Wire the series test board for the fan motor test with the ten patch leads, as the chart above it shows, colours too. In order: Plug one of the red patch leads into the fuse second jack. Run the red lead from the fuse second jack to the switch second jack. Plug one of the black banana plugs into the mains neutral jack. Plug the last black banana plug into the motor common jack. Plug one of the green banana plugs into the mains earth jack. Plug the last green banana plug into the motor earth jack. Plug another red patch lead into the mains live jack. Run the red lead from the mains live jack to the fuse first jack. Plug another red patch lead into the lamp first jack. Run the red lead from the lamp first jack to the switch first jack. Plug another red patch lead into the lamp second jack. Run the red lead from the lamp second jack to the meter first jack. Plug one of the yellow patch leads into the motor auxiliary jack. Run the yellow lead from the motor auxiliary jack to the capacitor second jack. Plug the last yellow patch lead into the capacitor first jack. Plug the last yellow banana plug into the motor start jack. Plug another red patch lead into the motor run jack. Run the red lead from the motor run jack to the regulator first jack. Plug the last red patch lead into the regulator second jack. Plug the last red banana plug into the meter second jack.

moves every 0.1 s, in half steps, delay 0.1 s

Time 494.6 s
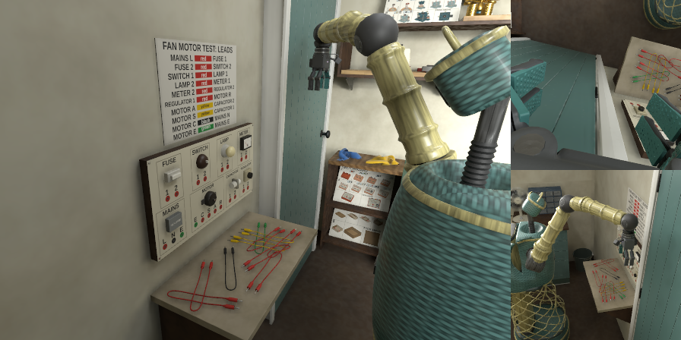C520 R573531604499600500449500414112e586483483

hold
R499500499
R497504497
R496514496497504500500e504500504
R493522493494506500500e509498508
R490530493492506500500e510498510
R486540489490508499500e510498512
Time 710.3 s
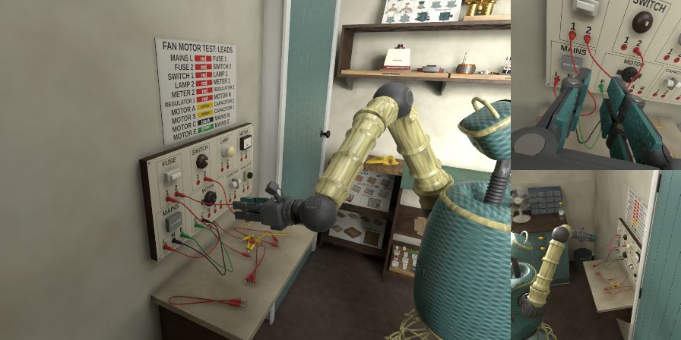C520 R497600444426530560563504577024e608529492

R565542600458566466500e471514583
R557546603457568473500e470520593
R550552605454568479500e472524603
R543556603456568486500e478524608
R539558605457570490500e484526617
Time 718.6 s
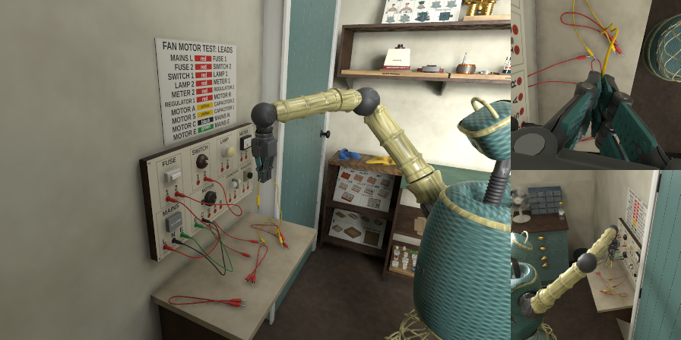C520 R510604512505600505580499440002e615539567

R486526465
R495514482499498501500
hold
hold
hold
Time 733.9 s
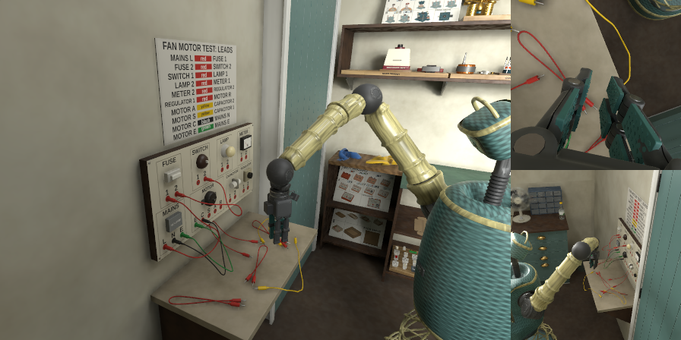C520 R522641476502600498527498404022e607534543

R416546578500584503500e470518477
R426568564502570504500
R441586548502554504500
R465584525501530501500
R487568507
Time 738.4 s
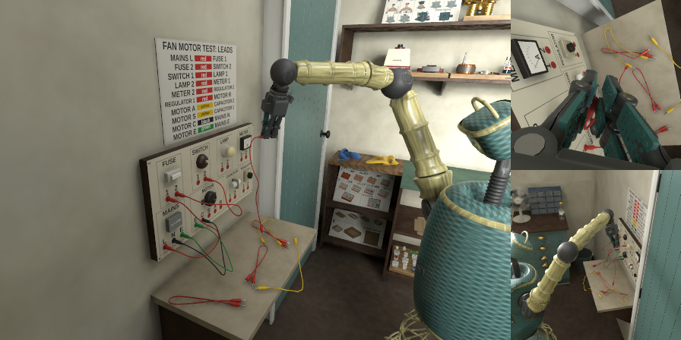C520 R513565528483594529544534417010e637520552

R458500510509474508500
R470498505507482507500
R484498502504490504500
hold
hold
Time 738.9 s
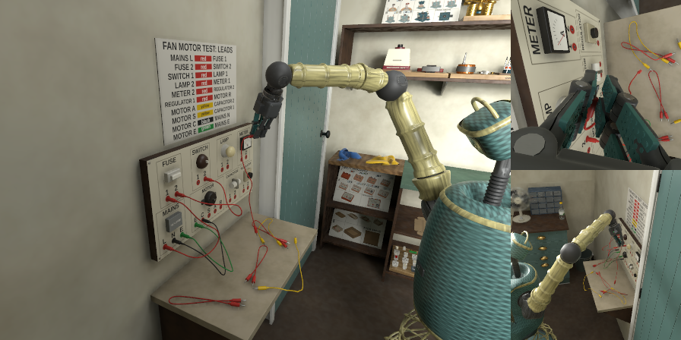C520 R505565530473591531556541428010e633522553

hold
hold
hold
hold
hold
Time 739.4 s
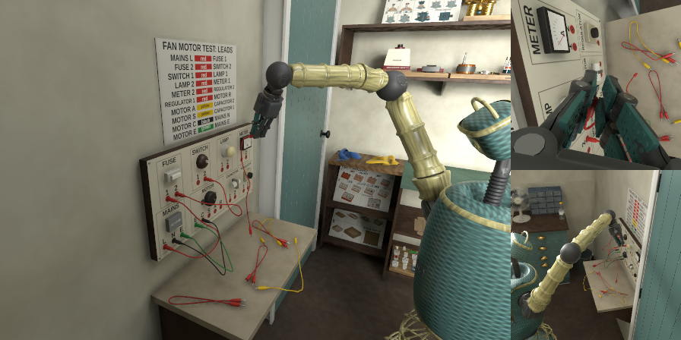C520 R505565530473591531556541428010e633522554

hold
hold
hold
hold
hold
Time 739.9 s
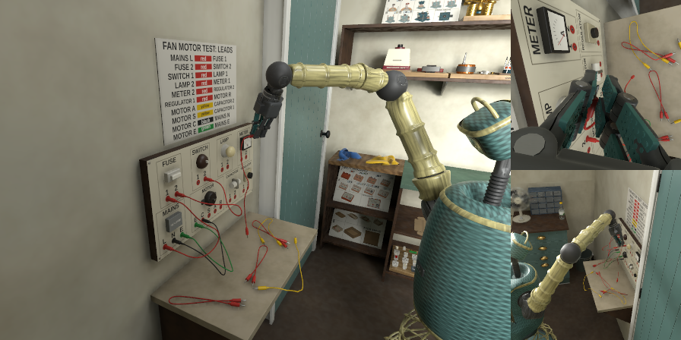C520 R505565530473591531555541428010e633522553

hold
hold
hold
hold
hold
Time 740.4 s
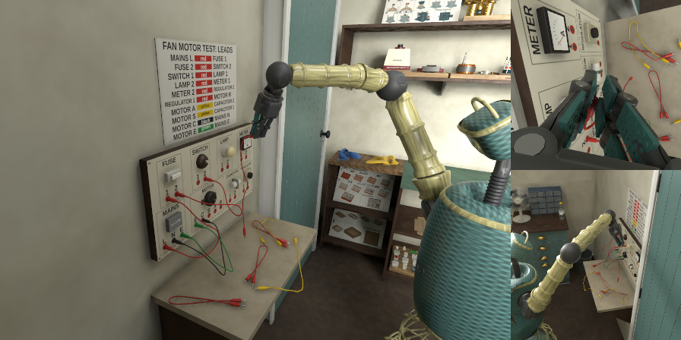C520 R505565530473591531555541428010e633522553

hold
hold
hold
hold
hold
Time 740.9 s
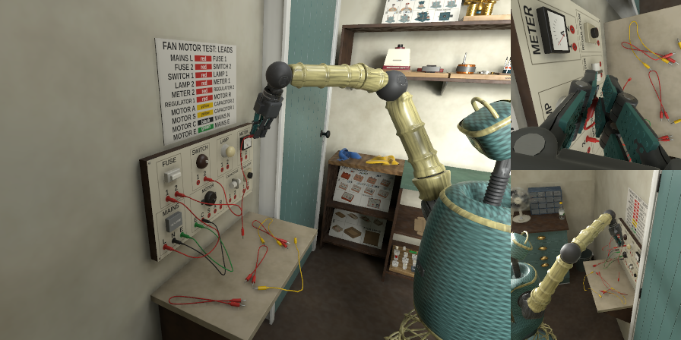C520 R505565530473591531555541428010e633522553

hold
hold
hold
hold
hold
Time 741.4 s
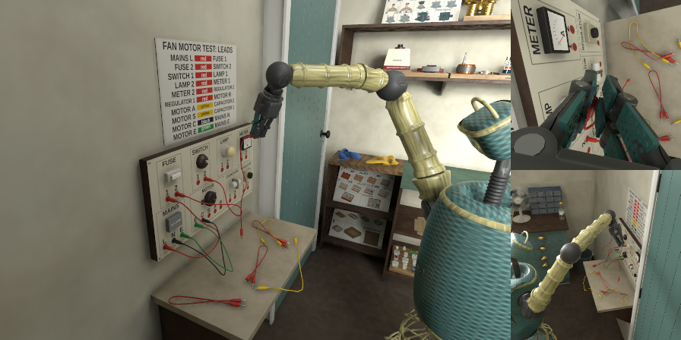C520 R505565530473591531555541428010e633522553

hold
hold
hold
hold
hold
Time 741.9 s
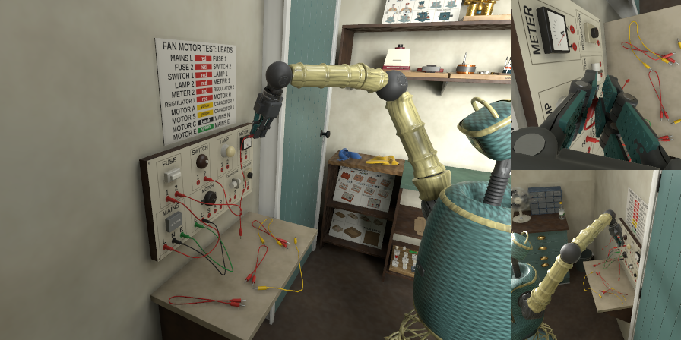C520 R505565530473591531555541428010e633522553

hold
hold
hold
hold
hold
hold
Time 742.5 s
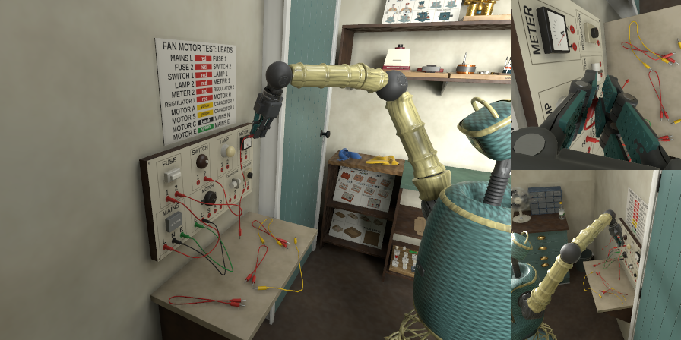C520 R505565530473591531555541428010e633522553

hold
hold
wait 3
R497532500500496500500
R500566500500492500500e498512528
R511592494497482497500
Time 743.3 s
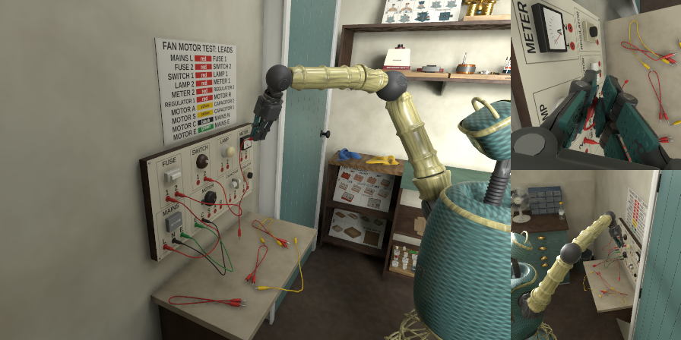C520 R505568530473591531556541428010e633522554

R531604482493472493500
R553602467490462488500e516526570
R568594457488456483500e516532576
R575586452488454481500e511536570
R576584448491450478500e502540565
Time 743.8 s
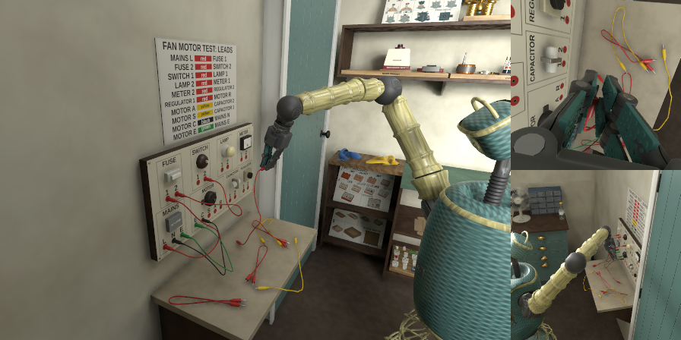C520 R517596522474595516580531448010e636528570

R571590448492442476500e485546560
R557598452495432476500e468554555
R533610459499422477500e443564546
R509616467502416480500e427572533
R487620476502416483500e419574522
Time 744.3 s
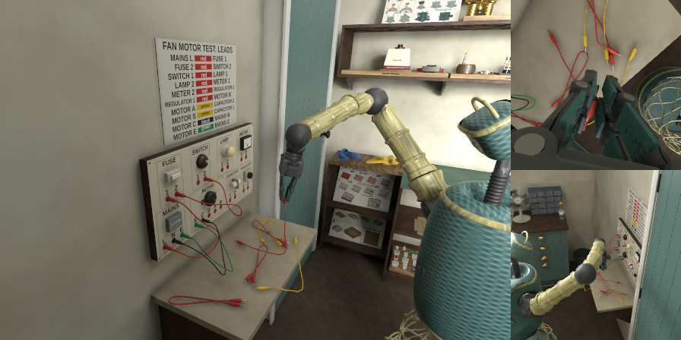C520 R531623510488599502599512506010e630541584

R476620485504420487500e418574514
R474620489504436493500e427568508
R477622492503456497500e438558502
R483620498501476499500e448550497
R487618502e455546496
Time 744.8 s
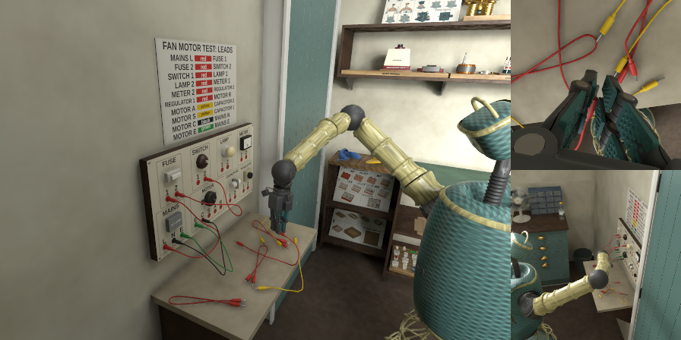C520 R526653507497600500581503559010e609560587

R492596500e467536497
R496566499499502501510
R500534500499500501505
hold
hold
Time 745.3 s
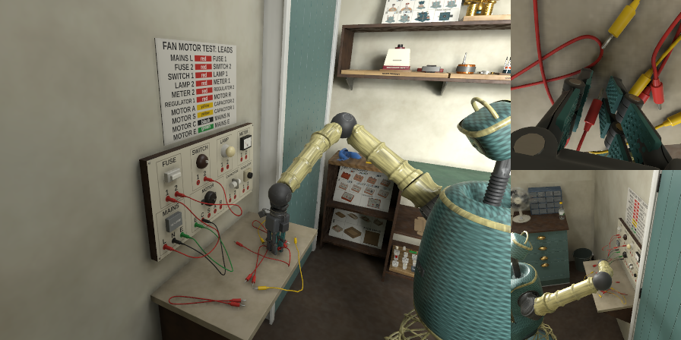C520 R524676507497600500578502562016e601568586

R501498499504502504500
R504494493529502522500
R508488488554502542500e488414398
R512484481567502552500e469446396
R512490481567502555504e442494407
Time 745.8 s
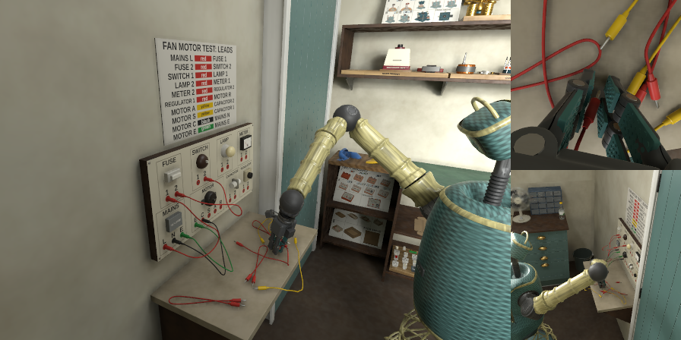C520 R525674505477594526579502562015e600558575

R509498484562502553500e432512400
R509498481557502548500e435500373
R511500480554502542500e442494349
R511502483551502540500e447500343
R510504487544502535500e456512360
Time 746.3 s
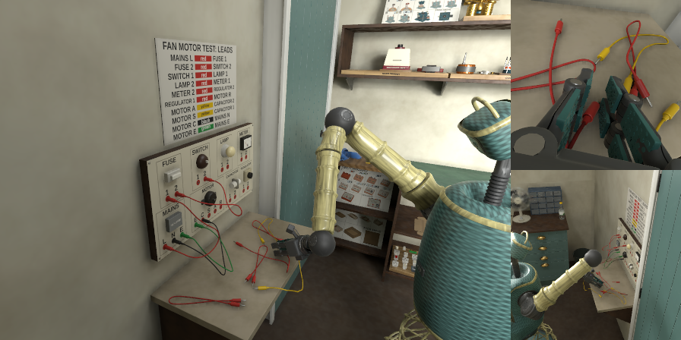C520 R528674501445550568579502562020e585557545

R507502490525500520500
hold
hold
hold
hold
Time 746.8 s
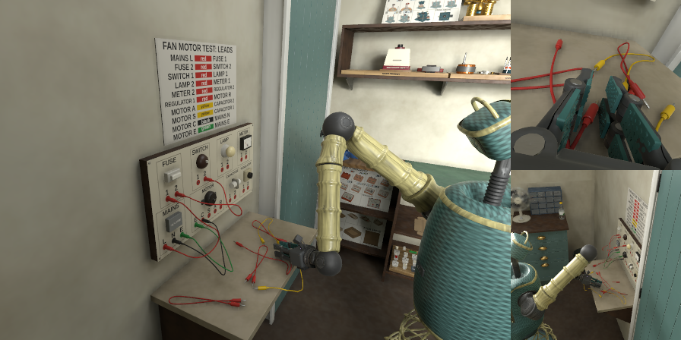C520 R529674500440531574578502562020e579558526

hold
hold
R499502501
hold
hold
R505494489488512492500
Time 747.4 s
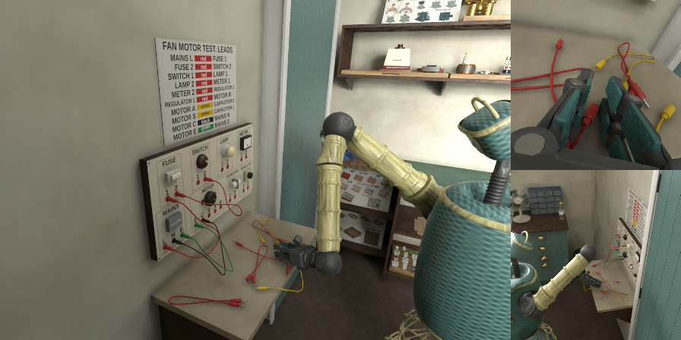C520 R529674500441531574578502562019e579558526

R511488477477522484500
R509492481481516488500
R504502493493506496480
hold
hold
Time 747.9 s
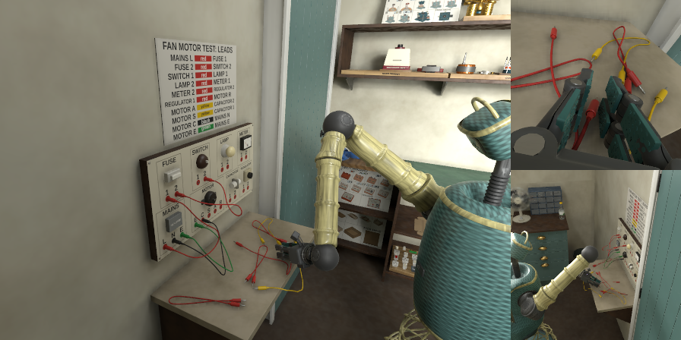C520 R531673497452544575585503553019e580558530

hold
R500500500
hold
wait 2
R500470500e513484512
R499436501504498501500e530464515
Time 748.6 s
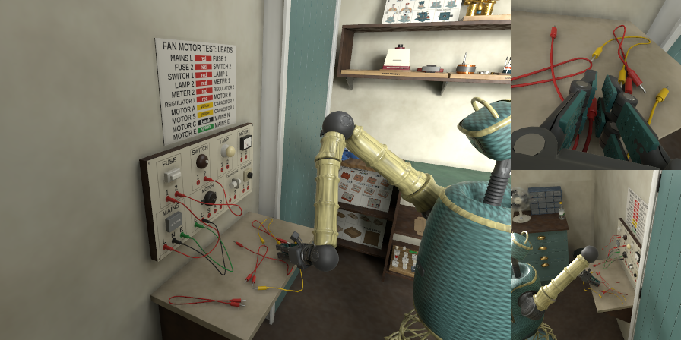C520 R531673497452544576585503553010e580558530

R495404506510494507500e548442510
R490388507517488511500e559432501
R485380508520484514500e566428497
R483380509522480518500e569430494
R479382511522480521500e571436498
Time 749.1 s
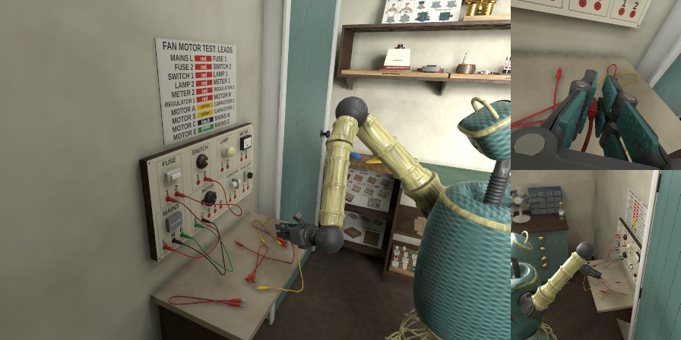C520 R529648498443533575580502560010e593543533

R476382513522478521500e571442504
R468386517520476519500e571448518
R457392523516474518500e569458532
R441404530512474514500e562472550
R429416538506472508500e553486566
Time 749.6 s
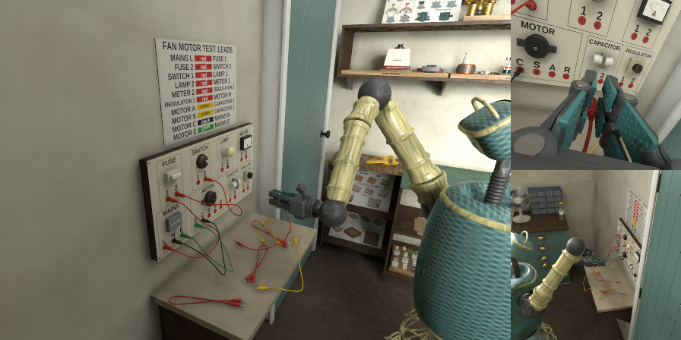C520 R521619502426510566567503575010e613528537

R415432544503474506500e538498574
R407448549501478501500e519512570
R398468553500484500500e499522557
R400484551500490500500e481528540
R416496542500494500500e474526525
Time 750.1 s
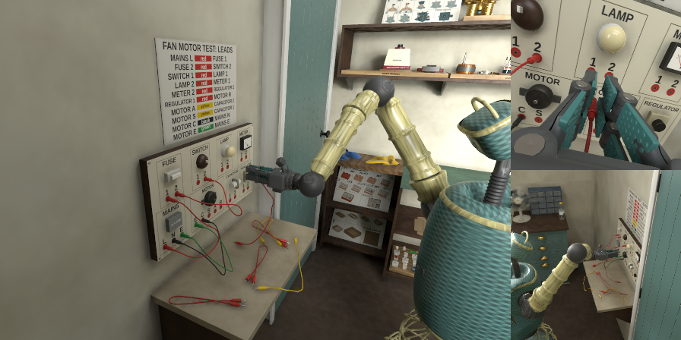C520 R497599515412503548548503587010e620529553

R440500529e476520513
R469500515e486512506
R490504505
hold
hold
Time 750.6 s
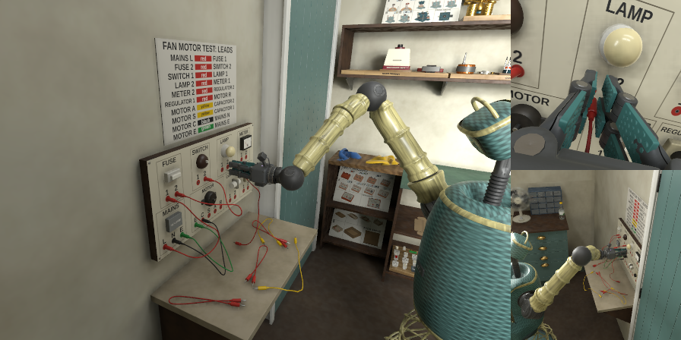C520 R483599522411503546546503589010e616533556

hold
hold
hold
hold
hold
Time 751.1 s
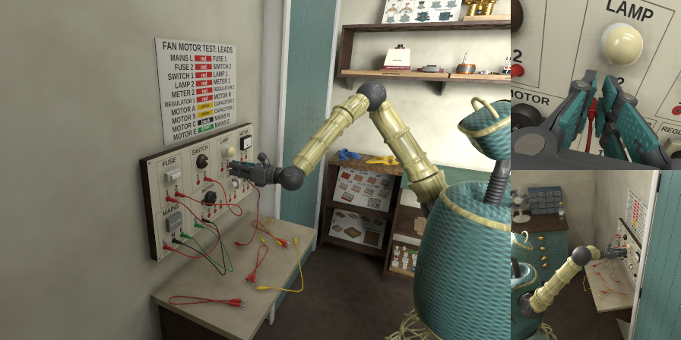C520 R483599522411503546546503589010e616533556

hold
hold
hold
R490498499501500501500
R482498499
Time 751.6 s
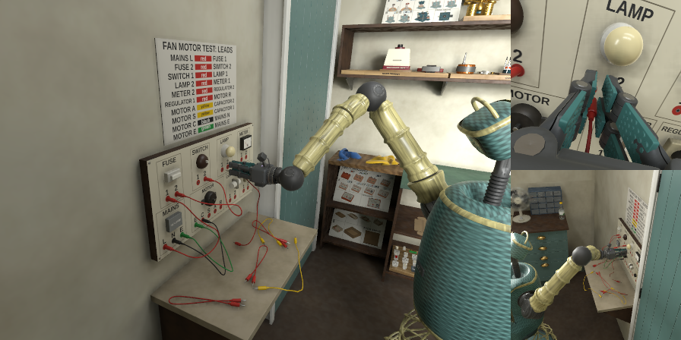C520 R483599522411503546546503589010e616533556

R484500499501500501500
R490500502
R492500503
R490500505
R489500506
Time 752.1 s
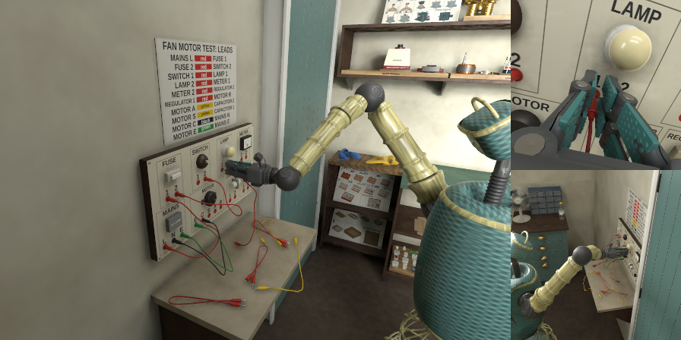C520 R479599523411501546546502589010e613534555

R489498506
R490500502
Re496506507
hold
hold
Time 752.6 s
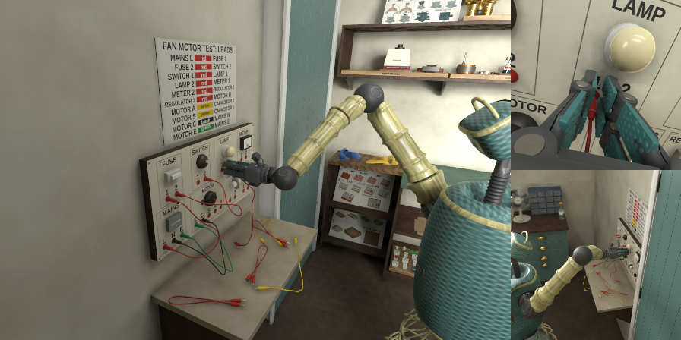C520 R478599524412502547547502588010e613534555

hold
hold
hold
hold
hold
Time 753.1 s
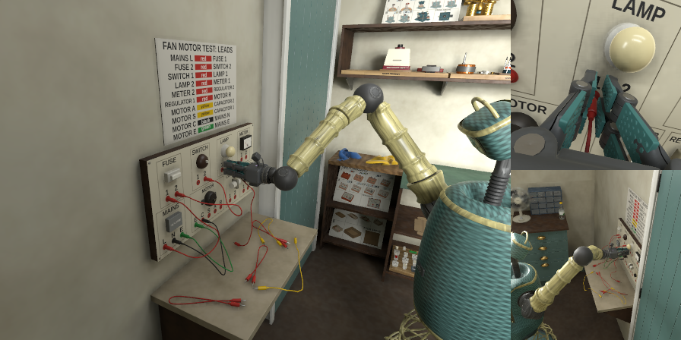C520 R478599524411502546547502589010e612535555

hold
hold
hold
hold
R490498502499498499500
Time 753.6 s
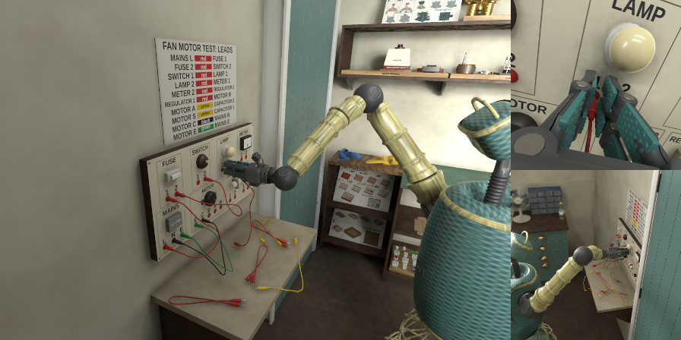C520 R478599524411502546547502588010e612535555

R487498505
R485498505
R489500503
R483498506
R478498509
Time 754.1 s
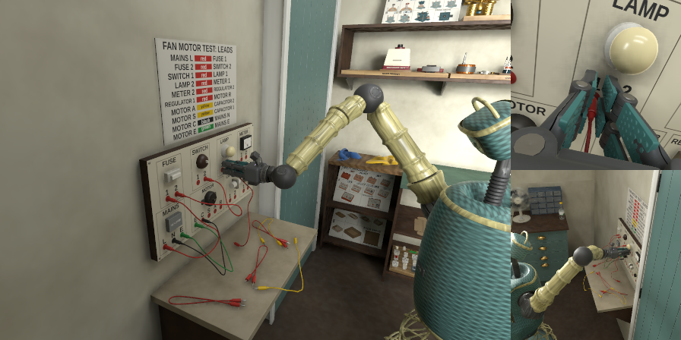C520 R477599524411504546546502589010e612535556

R473500511
R475500509
R475500509
R472500512
R472500512
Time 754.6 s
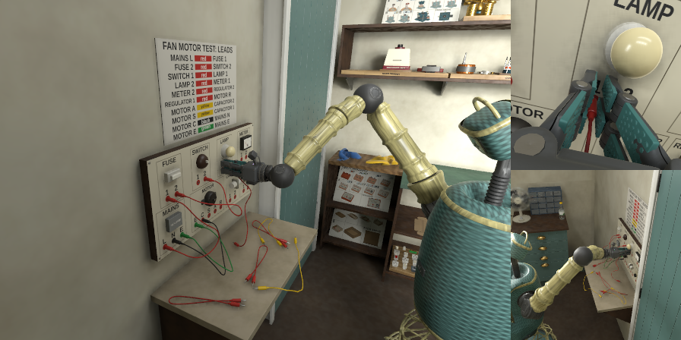C520 R475599525411504546546502589010e612535555

R478500509
R487500505e495508509
R496500499500500503513
R499500499
hold
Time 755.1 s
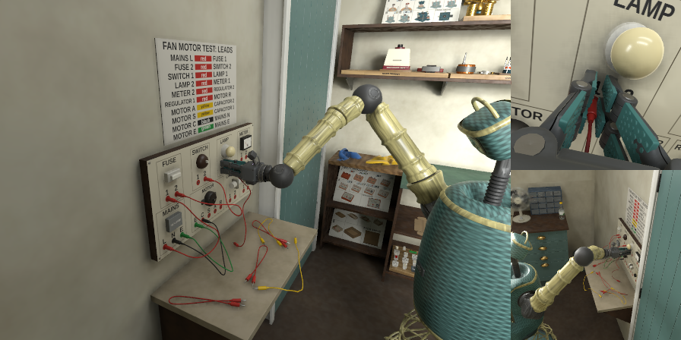C520 R475599525411503546546502589011e612535556

R497500500500498500500
hold
hold
hold
hold
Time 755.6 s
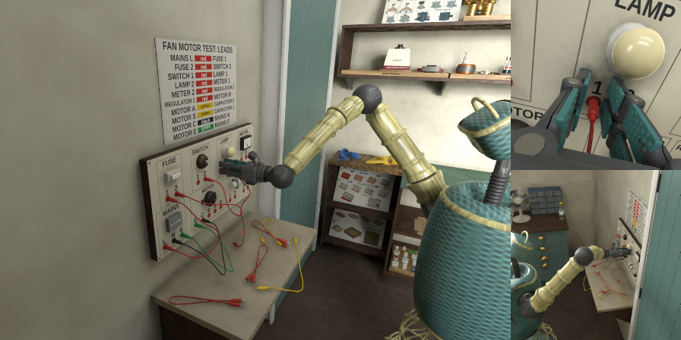C520 R475599525411503546546503589023e612536556

hold
hold
hold
hold
hold
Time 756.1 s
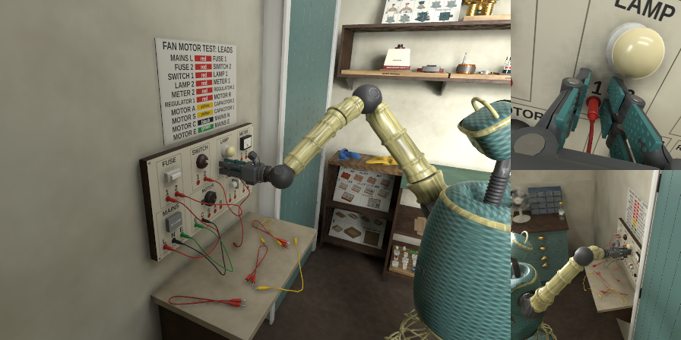C520 R475599525411503546546503589023e612536556

hold
hold
hold
hold
hold
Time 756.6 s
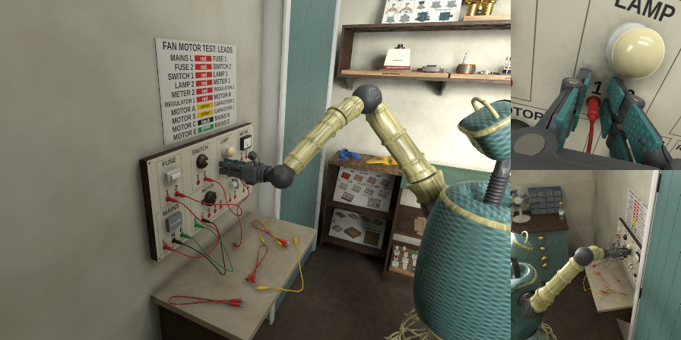C520 R475599525411503546546503589023e612536556

hold
hold
hold
hold
hold
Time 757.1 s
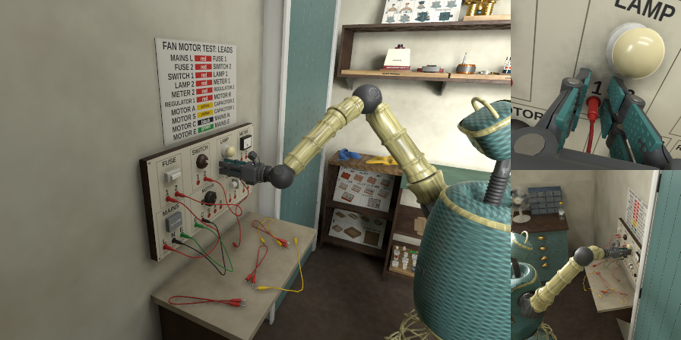C520 R475599525411503546546503589023e612536556

hold
hold
hold
hold
hold
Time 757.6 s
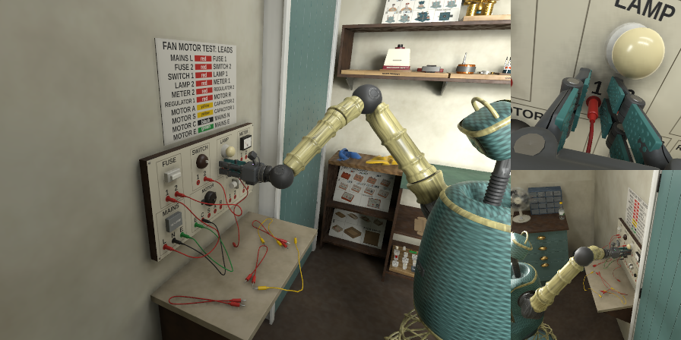C520 R475599525411503546546503589023e612536556

hold
hold
hold
hold
hold
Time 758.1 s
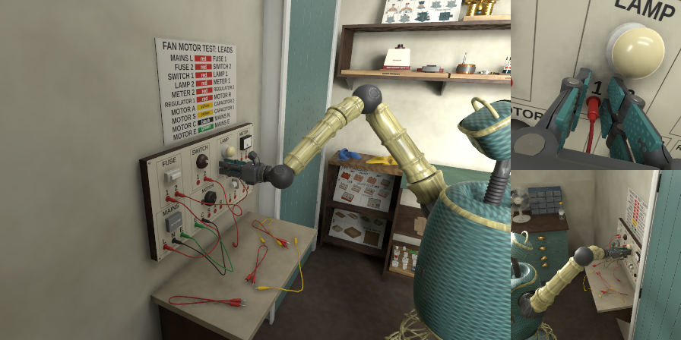C520 R475599525411503546546503589023e612536556

hold
hold
hold
hold
hold
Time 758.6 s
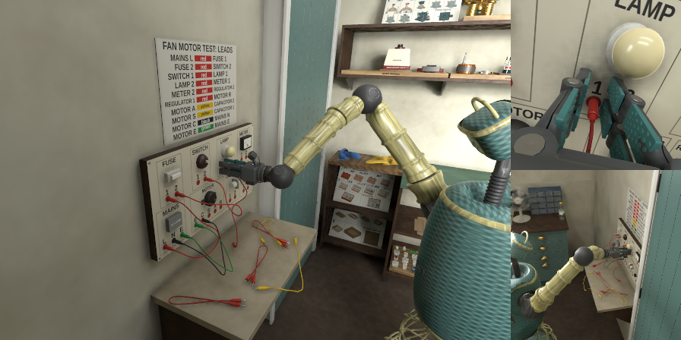C520 R475599525411503546546503589023e612536556

hold
hold
R520500491
R543500477
R568496465e528478496
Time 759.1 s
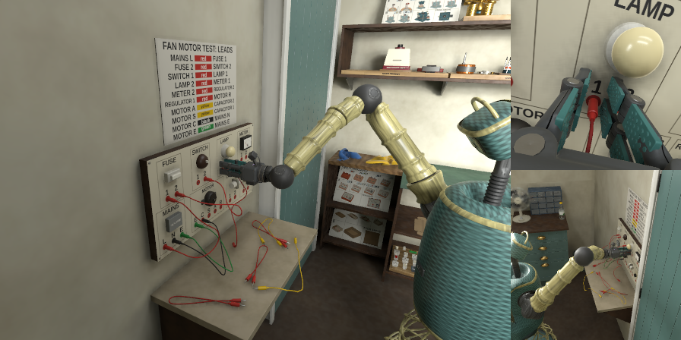C520 R476599524411503546546503589023e612535556

R582496459e534476496
R592498455e541470489
R603498449e542468482
R609496443e543466480
R609500446499502499503e542468476
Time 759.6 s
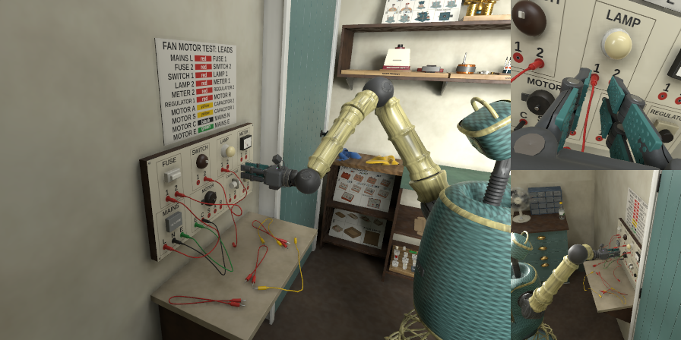C520 R499598513411503545545503589023e622528554

R605514447496502493500e538472478
R598530449494500486509e529480484
R571564462488500475500e506498503
R543594477480500462504e482516522
R515594490480500462500e475524529
